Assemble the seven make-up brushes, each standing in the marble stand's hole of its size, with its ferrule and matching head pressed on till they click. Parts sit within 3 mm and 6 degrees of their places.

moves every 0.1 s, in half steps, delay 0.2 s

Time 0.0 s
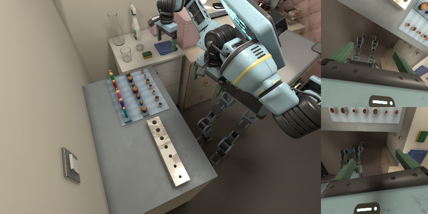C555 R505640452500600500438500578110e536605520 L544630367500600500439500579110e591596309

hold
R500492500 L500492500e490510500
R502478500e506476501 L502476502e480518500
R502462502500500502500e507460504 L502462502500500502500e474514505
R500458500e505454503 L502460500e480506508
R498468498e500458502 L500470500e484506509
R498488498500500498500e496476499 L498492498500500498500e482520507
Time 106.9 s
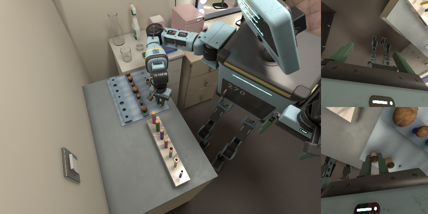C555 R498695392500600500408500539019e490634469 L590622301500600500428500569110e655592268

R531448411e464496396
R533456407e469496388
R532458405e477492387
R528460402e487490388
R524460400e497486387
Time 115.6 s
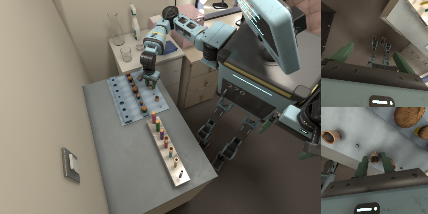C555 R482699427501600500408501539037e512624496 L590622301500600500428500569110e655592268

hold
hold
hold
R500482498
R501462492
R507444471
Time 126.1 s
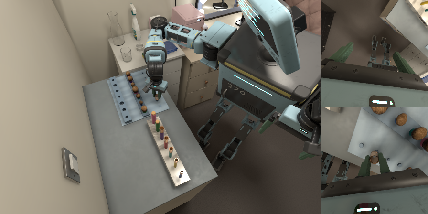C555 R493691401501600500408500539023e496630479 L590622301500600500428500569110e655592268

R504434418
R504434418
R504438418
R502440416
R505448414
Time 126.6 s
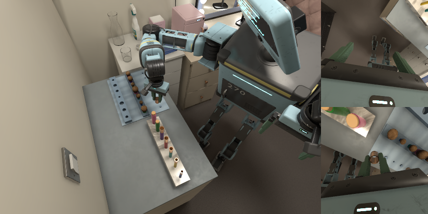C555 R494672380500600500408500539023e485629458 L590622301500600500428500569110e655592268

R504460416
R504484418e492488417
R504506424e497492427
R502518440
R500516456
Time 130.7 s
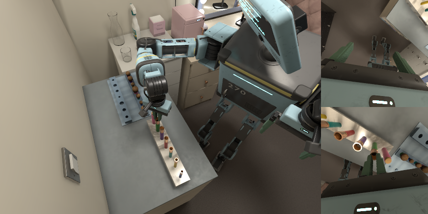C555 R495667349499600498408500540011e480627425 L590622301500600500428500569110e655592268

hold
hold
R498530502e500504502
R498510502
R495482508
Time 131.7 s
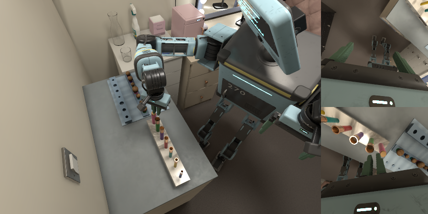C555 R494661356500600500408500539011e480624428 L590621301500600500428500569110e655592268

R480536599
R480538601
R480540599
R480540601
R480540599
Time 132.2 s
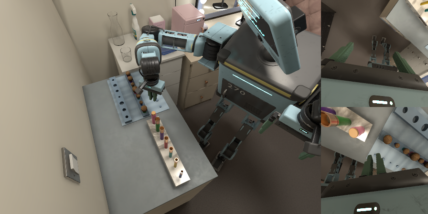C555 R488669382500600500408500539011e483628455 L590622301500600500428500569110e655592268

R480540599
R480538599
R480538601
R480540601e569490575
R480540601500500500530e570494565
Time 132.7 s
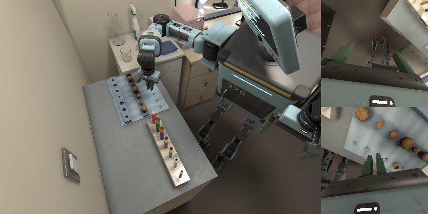C555 R482680409500600500408500539011e498628482 L590622301500600500428500569110e655592268

R480538599
R483536595
R487530573
R489520549
R494510523
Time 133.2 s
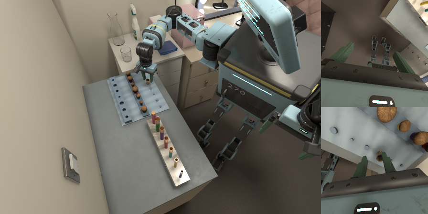C555 R477691435501600500408501539041e517625499 L590622301500600500428500569110e655592268

hold
R500500500
hold
R500502500
R500516498
R502532498
R502534500
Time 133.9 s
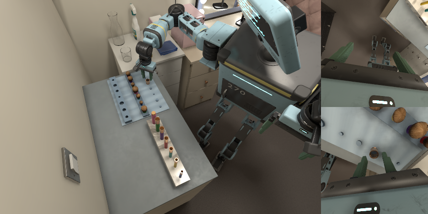C555 R476693439501600500408500539041e521624501 L590622301500600500428500569110e655592268

R500526500
R500514500
hold
hold
R500500500500500500460
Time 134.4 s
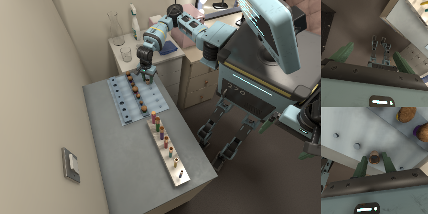C555 R476700439501600500408501539041e519624500 L590622301500600500428500569110e655592268

hold
hold
hold
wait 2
R500482498
R501462492e504506502
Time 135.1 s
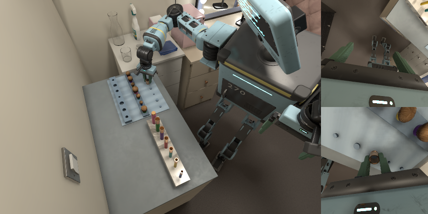C555 R476699439501600500408501539025e519624500 L590622301500600500428500569110e655592268

R505444470e492510495
R510432445
R513430425
R512434415
R515438409
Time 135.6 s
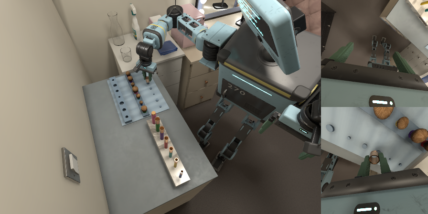C555 R477688433500600500408500539025e517625499 L590622301500600500428500569110e655592268

R515440405
R516446401
R516454399
R518462397
R518470395e441494402
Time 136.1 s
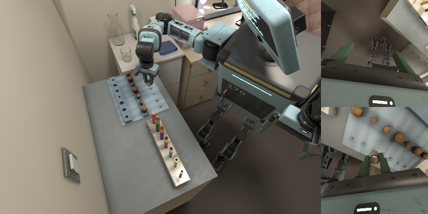C555 R482670406500600501408500539025e495628478 L590622301500600500428500569110e655592268

R519482393
R517490391
R517498391
R516498395
R514500419
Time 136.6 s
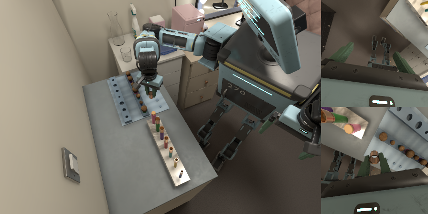C555 R487664380500600501408500540025e483627455 L590622301500600500428500569110e655592268

R509500447
R505500474
hold
hold
hold
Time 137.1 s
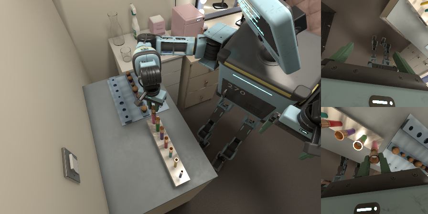C555 R490664360500600501408500540025e480627435 L590622301500600500428500569110e655592268

R500506500
R498514502
R498520502
R500520500
R500520500
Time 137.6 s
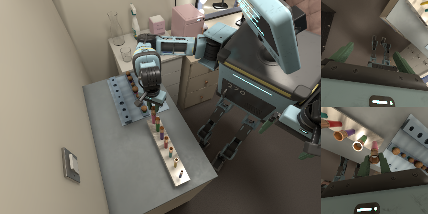C555 R490665361500600500408500539025e480628436 L590622301500600500428500569110e655592268

R500516500e500498504
R500510500
hold
hold
hold
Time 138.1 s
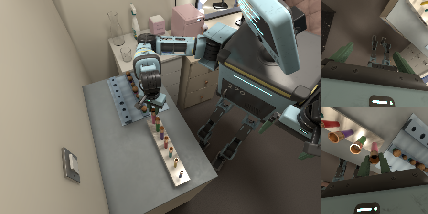C555 R490669361500600500408500539025e480629436 L590622301500600500428500569110e655592268

R500504502500500500511
hold
L500500500
hold
R500486500
R500460500
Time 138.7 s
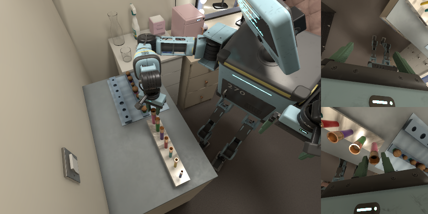C555 R490670361500600500408500539036e480629437 L590622301500600500428500569110e655592268

R500454498500500500477
R500474498
hold
hold
hold
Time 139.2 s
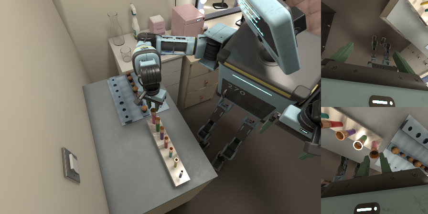C555 R490663361500600500408500539021e480626436 L590622301500600500428500569110e655592268

hold
R500506500
R500516500
R500524502
R500528500
R500532500
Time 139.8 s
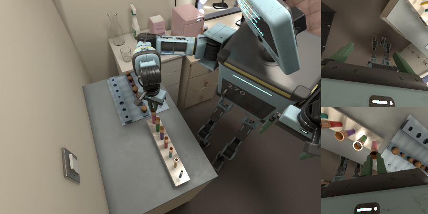C555 R490664361500600500408500539013e480627436 L590622301500600500428500569110e655592268

R500544502502500498500
R498548502
hold
hold
hold
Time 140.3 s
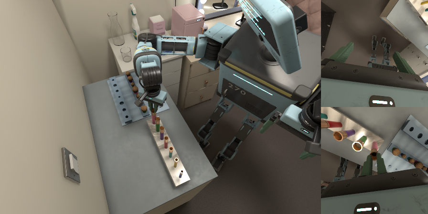C555 R490665361499600499408500540013e480628436 L590622301500600500428500569110e655592268

hold
R498528502
R498506502
R495480508
R490458515
R483464530
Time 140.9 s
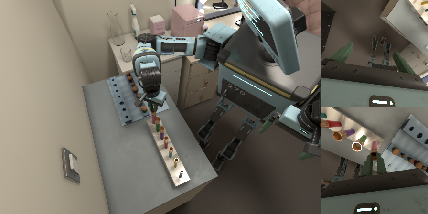C555 R490665361500600501408500539013e480628436 L590622301500600500428500569110e655592268

R473492546e507490551
R464528559
R457554568
R457570572
R457568570
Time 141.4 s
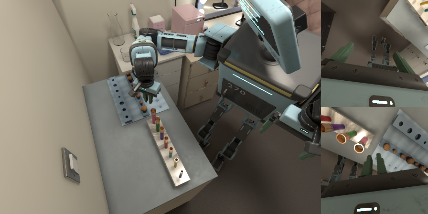C555 R483664372500600500408500540013e481626446 L590622301500600500428500569110e655592268

R457570570
R459568566500500500520
R469554551
R479538534
R488520517
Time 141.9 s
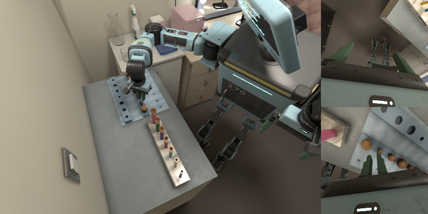C555 R471682391501600500408501539022e487631465 L590622301500600500428500569110e655592268

hold
hold
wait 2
R502514500
R504528500
R504544500
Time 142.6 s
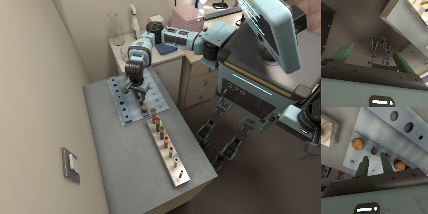C555 R469686394501600500408501539033e489631469 L590622301500600500428500569110e655592268

R502550500500500502500
R500540500
R500524500
R500510500
hold
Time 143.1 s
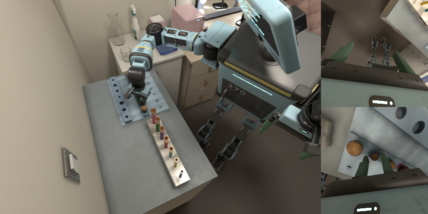C555 R470696394500600500408500539033e489633469 L590622301500600500428500569110e655592268

hold
R500500500500500500467
hold
hold
hold
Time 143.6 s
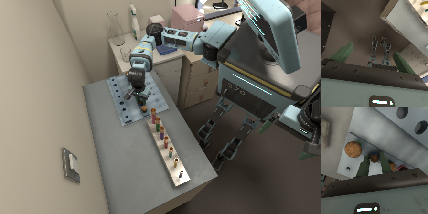C555 R470697394500600500408500539022e489634469 L590622301500600500428500569110e655592268

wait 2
R500480500
R500454498
R502424496
R505402492
R508392485
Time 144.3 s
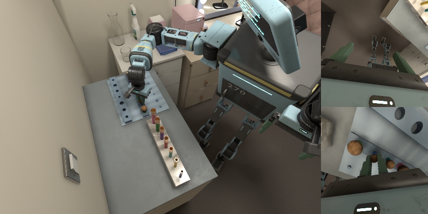C555 R470692394500600500408500539017e489633469 L590622301500600500428500569110e655592268

R513394475500500498500e485476472
R518402462
R525416446
R538442425
R545468410
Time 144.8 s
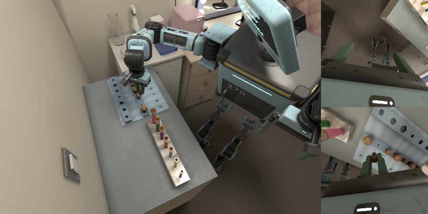C555 R472665388500600500408500540017e486627463 L590622301500600500428500569110e655592268

R548488400
R550500398e484490400
R550506396e492476403
R550506398e499474405
R550506398e506482400
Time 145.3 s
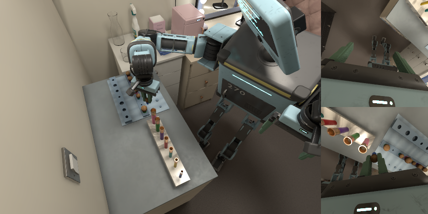C555 R485656364500600501408500540017e480624438 L590622301500600500428500569110e655592268

R550508398
R550510400
R550506398
R548508398
R550508398
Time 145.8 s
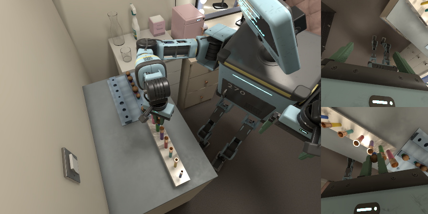C555 R499658337500600501408500540017e482620411 L590622301500600500428500569110e655592268

R550508400e548492404
R548510400e555490407
R548514400
R546518406
R535520427
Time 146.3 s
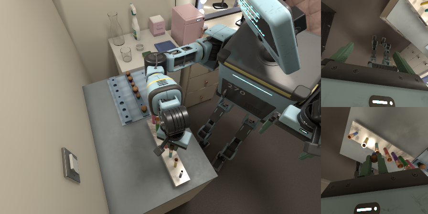C555 R513660309501600501408500540017e494619383 L590622301500600500428500569110e655592268

R523516452
R510510479
hold
R498500500
hold
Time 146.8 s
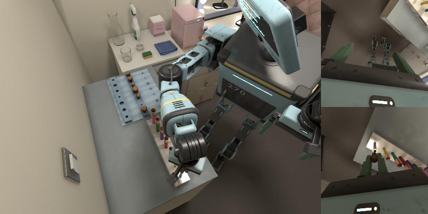C555 R522664292501600500408500540017e507621368 L590622301500600500428500569110e655592268

hold
R500506502
R498514504
R498518502
R498518500
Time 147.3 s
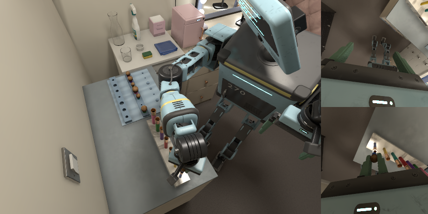C555 R521665292501600500408500539017e507621368 L590622301500600500428500569110e655592268

R500520500
R500522500
R500530500
R498538502
R498544502
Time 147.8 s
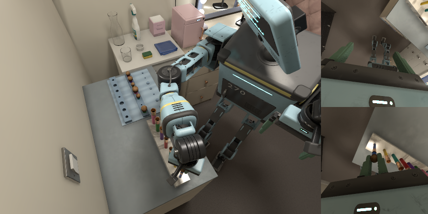C555 R521668292500600499408501539017e507623368 L590622301500600500428500569110e655592268

R496546502e498514498
R498542502
R496540502
R496528502
R496512502
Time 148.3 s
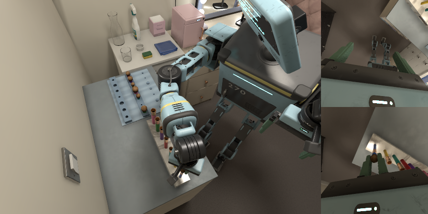C555 R522670292500600498408501539017e506623369 L590622301500600500428500569110e655592268

R498500500
R500490500
R500488502
hold
hold
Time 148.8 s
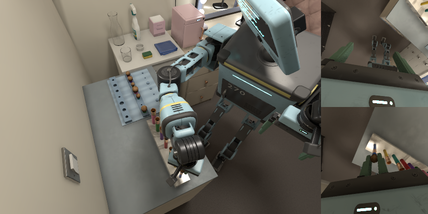C555 R521669292501600500408501539017e506623368 L590622301500600500428500569110e655592268

hold
R500506500
R500512500502500500518
R500510502
hold
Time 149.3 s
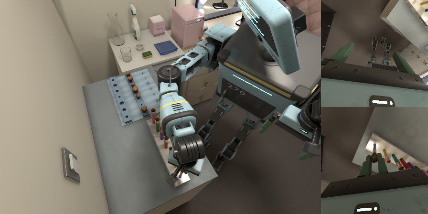C555 R521669292501600500408501539017e506623369 L590622301500600500428500569110e655592268

hold
hold
hold
hold
R500498500
